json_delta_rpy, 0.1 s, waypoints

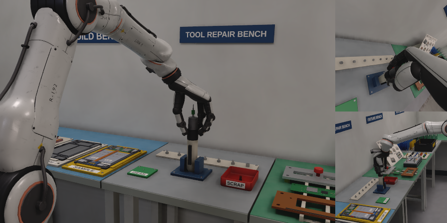R 732 -94 160, 1 1 -100, 68 -73 1, 30, tips 16 44 175, 32 93 178, 5 98 179, -18 87 172, -39 90 155. Camera -304 -425 422, 91 37 -18, 37 -93 1

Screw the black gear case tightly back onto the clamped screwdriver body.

{"arm": {"position": {"x": -1.1, "y": -0.9, "z": 0.0}, "rotation": {"roll": 0.0, "pitch": 0.1, "yaw": -0.5}, "grip": 0.23, "thumb": {"thumb_x": 0.2, "thumb_y": -0.3, "thumb_z": -0.2}, "index": {"index_x": -0.2, "index_y": 1.2, "index_z": -0.1}, "middle": {"middle_x": 0.0, "middle_y": 1.3, "middle_z": -0.1}, "ring": {"ring_x": 0.0, "ring_y": 2.2, "ring_z": 0.0}, "little": {"little_x": 0.0, "little_y": 2.2, "little_z": 0.0}}}
